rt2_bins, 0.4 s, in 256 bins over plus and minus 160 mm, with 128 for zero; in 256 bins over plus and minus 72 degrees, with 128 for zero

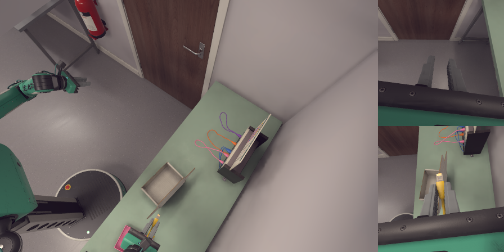R 521 -452 551, 61 33 -72, 48 -88 0, 12. L 552 319 428, 70 13 -70, 18 -98 -1, 23. Base. Camera 628 -456 1396, 23 28 -93, 83 -55 4

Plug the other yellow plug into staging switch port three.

0 102 205 133 122 136 114 254 128 128 128 128 128 128 203 128 128 128
